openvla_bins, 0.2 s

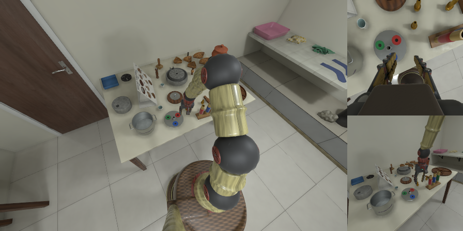R 95 -31 1033, -3 36 93, 100 -2 4, 56. Camera 1826, 0 -53 -85

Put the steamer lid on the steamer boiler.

99 134 153 140 119 110 109
